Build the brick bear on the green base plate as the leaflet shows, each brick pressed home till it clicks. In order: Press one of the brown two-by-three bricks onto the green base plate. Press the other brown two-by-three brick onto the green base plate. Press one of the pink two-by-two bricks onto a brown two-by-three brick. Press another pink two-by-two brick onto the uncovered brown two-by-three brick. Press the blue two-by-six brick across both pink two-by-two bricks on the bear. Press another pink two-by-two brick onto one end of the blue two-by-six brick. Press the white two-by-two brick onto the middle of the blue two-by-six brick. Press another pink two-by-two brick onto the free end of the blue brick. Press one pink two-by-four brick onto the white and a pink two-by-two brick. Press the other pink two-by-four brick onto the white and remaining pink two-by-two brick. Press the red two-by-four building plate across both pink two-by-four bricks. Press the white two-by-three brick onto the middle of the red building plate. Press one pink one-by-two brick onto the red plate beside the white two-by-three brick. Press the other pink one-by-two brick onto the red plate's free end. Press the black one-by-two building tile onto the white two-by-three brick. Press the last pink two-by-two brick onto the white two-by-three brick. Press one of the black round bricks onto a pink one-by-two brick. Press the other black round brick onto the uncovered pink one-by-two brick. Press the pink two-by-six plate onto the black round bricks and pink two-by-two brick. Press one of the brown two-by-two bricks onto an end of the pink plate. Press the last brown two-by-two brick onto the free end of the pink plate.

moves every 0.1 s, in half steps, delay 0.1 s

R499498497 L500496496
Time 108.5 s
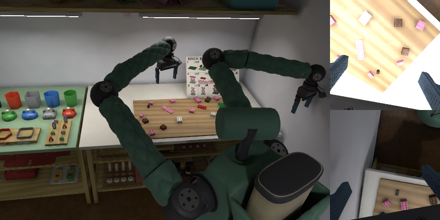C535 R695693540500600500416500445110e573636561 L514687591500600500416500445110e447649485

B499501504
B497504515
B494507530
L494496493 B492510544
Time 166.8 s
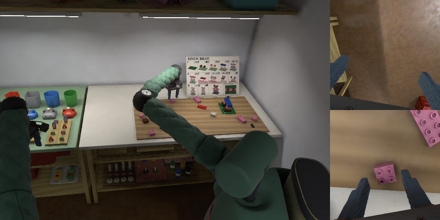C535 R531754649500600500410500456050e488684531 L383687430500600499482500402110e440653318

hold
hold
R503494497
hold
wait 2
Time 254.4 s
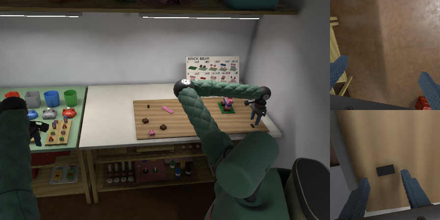C535 R662754588500600500479500598050e541685567 L383687430500600499482499402110e440654318

R503496499
hold
R501500498
R501508498
R501516498
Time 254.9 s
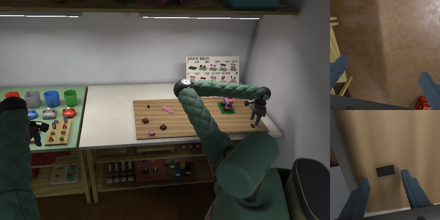C535 R662755588500600500479500598050e541685567 L383687430500600499482499402110e440654318

R501524498
R501530498
R501526498
R501514498
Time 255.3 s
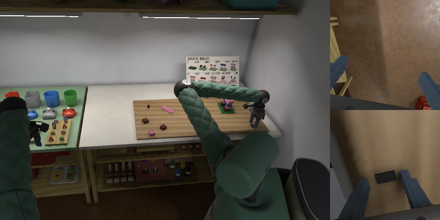C535 R662761588500600500479500598050e541686567 L383687430500600499482499402110e440654318

R501506498
hold
hold
R503496499500502500460
R503496499500502500460
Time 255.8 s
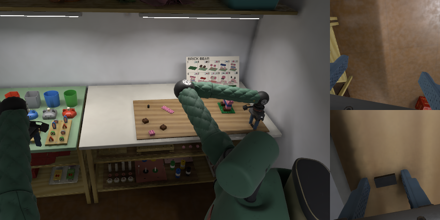C535 R662763588500600500479500598050e542686567 L383687430500600499482499402110e440654318

R501498498500500500460
R501498498500500500460
R501498498500500500490
R501498498500500500490
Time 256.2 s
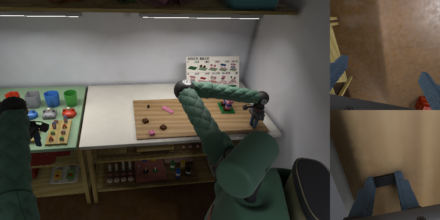C535 R662763589500600500480500598031e542686567 L383687430500600499482499402110e440654318

R501498498500500500490
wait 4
R501482498
R500464500
R496440505
R490422513502502501500
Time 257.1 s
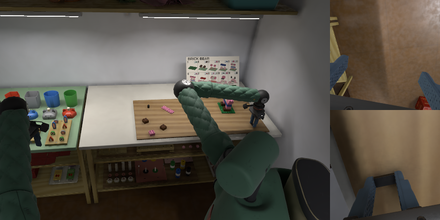C535 R661759589500600500480500598031e541686567 L383687430500600499482499402110e440654318

R480412524500504500500
R468410537500504500500
R459418548500504500500
R454430555500504500500
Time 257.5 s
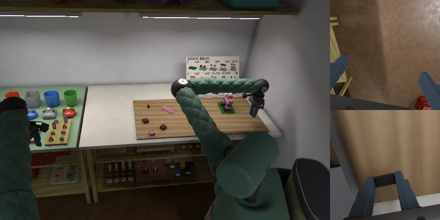C535 R657742594500600500482500598031e536683565 L383687430500600499482500402110e440654318

R449438563500504500500
R446446564501504503500
R443454567501504503500
R441460571502504501500
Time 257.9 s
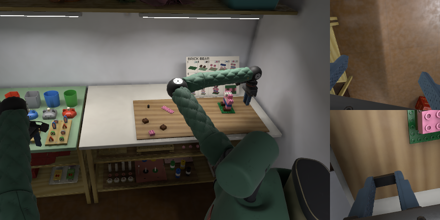C535 R645729608500600500485500599031e531681562 L383687430500600499482499402110e440654318

R438470574500504500500
R435478575500504500500
R438488574502504501500
R442498569e482500491
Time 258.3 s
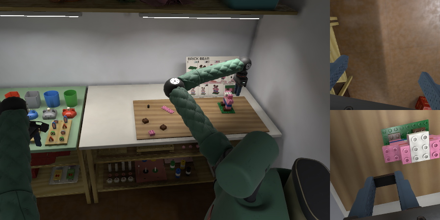C535 R632722624500600499488501599031e527680559 L383687430500600499482499402110e440654318

R454514555502502501500
R469524535
R485526516502502501500
R497520503
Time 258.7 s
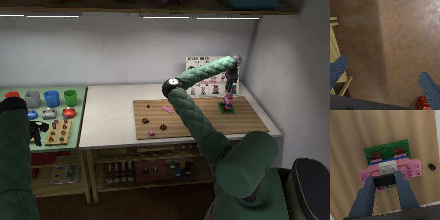C535 R621725636500600500490500600031e525681559 L383687430500600499482499402110e440654318

R503508497
hold
hold
hold
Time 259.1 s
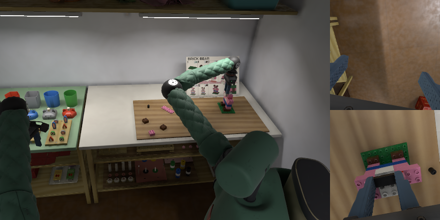C535 R621728636500600500491500600031e524682559 L383687430500600499482500402110e440654318

R503498499
R503500499498500499500
R503502499
R501502498
R501504498
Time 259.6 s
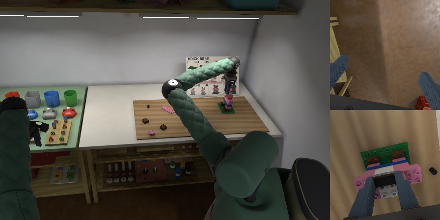C535 R621729637500600499491501600031e524682559 L383687430500600499482499402110e440654318

R501502498
R503500499
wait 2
R503502499
R503506497
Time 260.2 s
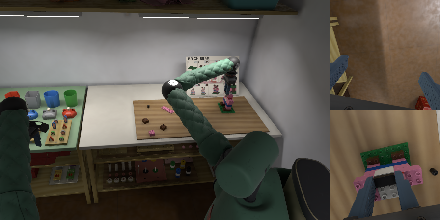C535 R621730637500600499491501600031e524683559 L383687430500600499482500402110e440654318

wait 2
R501498498
R501498498500500500510
R501496498500500500509
hold
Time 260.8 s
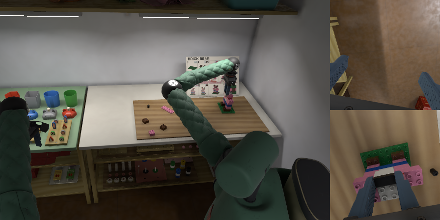C535 R621731637500600500491500600031e524683559 L383687430500600499482499402110e440654318

hold
R503494497
R501482496
R496470494
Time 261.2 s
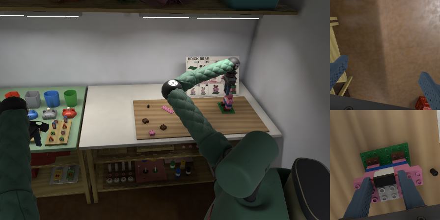C535 R621731637500600499491501600040e524683559 L383687430500600499482499402110e440654318

R475468481
R451476465500498500510
R429486452500494500500
R415494442500494500500
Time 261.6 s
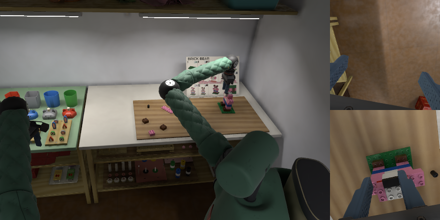C535 R615726633500600500490500599046e519681555 L383687430500600499482499402110e440654318

R407502437500494500500e405504431
R407506437500494500500
R408506439499494502500
R408508439499494502500
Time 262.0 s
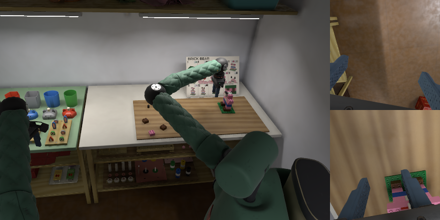C535 R596726620501600500485500599050e500681542 L383687430500600499482499402110e440654318

R409512437498494499500
R407514437498494499500
R406514438499494502500
R408512439499494502500
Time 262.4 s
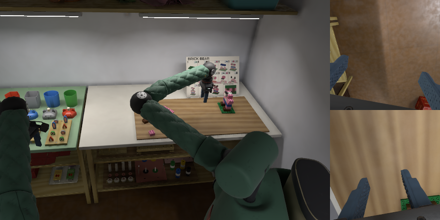C535 R575729607501600500481500598050e483684525 L383687430500600499482499402110e440654318

R410514440500494500500
R408516439500492500500
R406518438e439520394
R410516440499494502500e450518400
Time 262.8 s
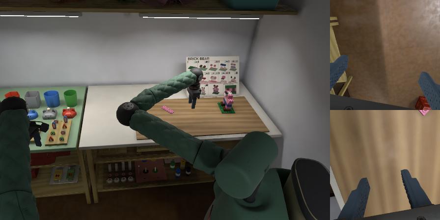C535 R555733594500600500476500597050e469688505 L383687430500600499482499402110e440653318

R408518439499492502500e453526397
R411520438500494500500e458532395
R408522439500494500500e464528393
R408522439500494500500e467530390
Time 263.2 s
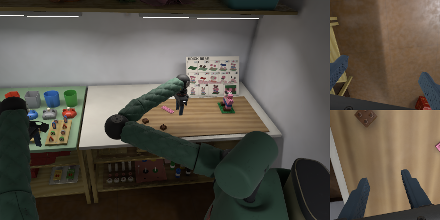C535 R535738581500600500472500596050e459692483 L383687430500600499482499402110e440653318

R408522439500494500500
R408526439500494500500
R412530441499494502500
R417530445499494502500
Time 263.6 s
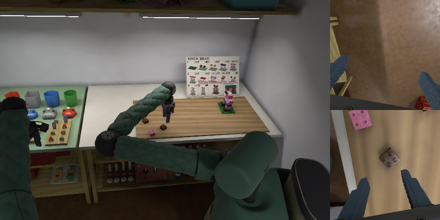C535 R515744569500600501467499594050e454697460 L383687430500600499482499402110e440653318

R431530453500494500500
R446530463
R467526476499498502500
R486520488499498502500
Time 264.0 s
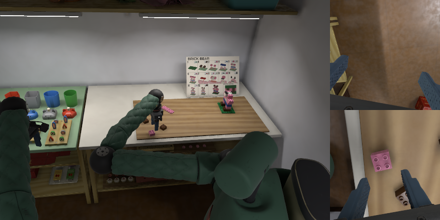C535 R498752558500600501463500593050e452703442 L383687430500600499482499402110e440653319

R495510496
hold
R501496498
hold
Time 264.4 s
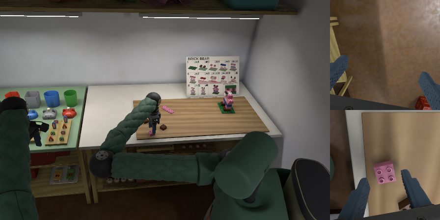C535 R497754557500600500463500593050e452704441 L383687430500600499482499402110e440653319

R503498499
R501510498500502500500
R500524500
R500526500
R501520498
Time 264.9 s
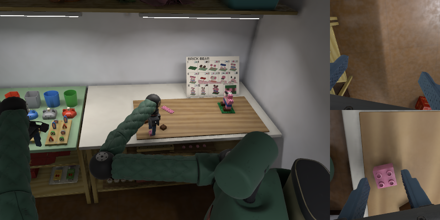C535 R497758557500600500464500593050e452706441 L383687430500600499482499402110e440653318

R501510498
hold
R503496499
R503496499500500500460
R503496499500500500460
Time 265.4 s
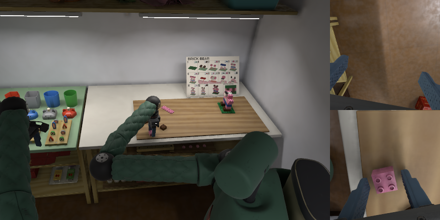C535 R497761557500600500464500593050e452708441 L383687430500600499482499402110e440653318

R501496498500500500460
hold
hold
R503496499500500500460
R503496499500500500469
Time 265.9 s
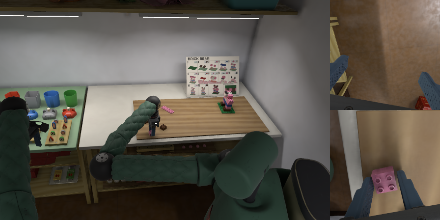C535 R497761557500600500464500593031e452708441 L383687430500600499482499402110e440653318

hold
hold
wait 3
R501480498
R506460500e500480500 Le497512514
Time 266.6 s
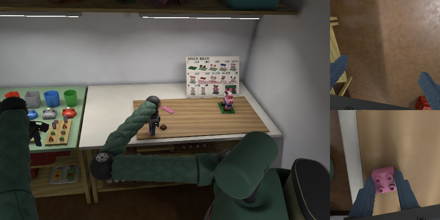C535 R497760557500600500464500593031e452708441 L383687430500600499482499402110e440653318

R523438512502490501500
R544428524500482500500
R565428537500478500500
R579438545500474500500
